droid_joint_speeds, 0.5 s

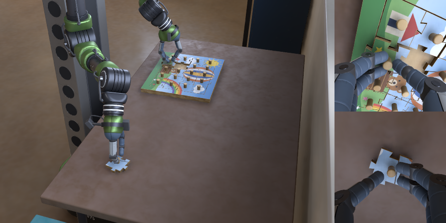R joints 35 -10 110 -21 -65 -147, 366 -467 42, 0 0 -100, -41 91 0, 17, tips 0 -18 145, 12 17 147, -12 17 147. L joints -51 -42 130 -43 -79 -98, 228 166 48, 5 2 -100, 90 44 5, 5, tips 0 11 146, 12 -11 146, -12 -12 146. Torso joints 660. Base. Camera 928 -1207 852, -38 72 -58, 89 46 0

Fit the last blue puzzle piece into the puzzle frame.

[0.00, 0.00, -0.03, -0.01, 0.03, 0.01, 0.98, 0.000, 0.007, 0.000, 0.000, -0.015, 0.000, 0.000, -0.010, 0.000, 0.00, 0.00, -0.03, 0.00, 0.02, 0.02, 0.98, 0.000, 0.000, 0.000, 0.000, 0.000, 0.000, 0.000, 0.000, 0.000, 0.000, 0.000, 0.000, 0.000]
